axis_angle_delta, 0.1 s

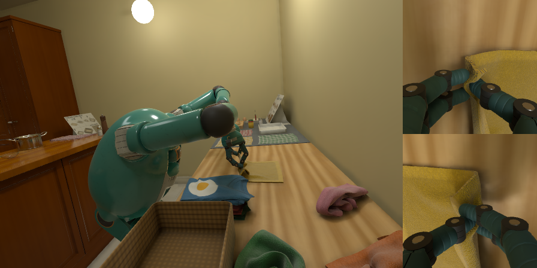R 439 -3 842, 23 0 -97, -97 0 -23, 0, tips 0 -1 144, 12 -4 144, -12 13 146. L 418 159 848, 22 -1 -98, 98 -1 22, 0, tips 0 8 144, 12 -8 145, -12 -7 144. Base. Camera 512 -887 1156, -24 95 -18, 97 22 -12

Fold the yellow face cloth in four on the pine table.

right position: -0.9 0.1 -0.5; rotation: 0.13 0.99 0.02 1.1; thumb: 0.0 2.6 -1.9; index: 0.0 -1.9 -1.3; middle: 0.0 -2.4 -1.2
left position: -0.9 0.0 -0.7; rotation: 0.21 0.98 -0.02 1.0; thumb: 0.0 -2.9 -1.8; index: 0.0 2.2 -1.2; middle: 0.0 1.8 -1.0
base: 0.0 0.0 0.0
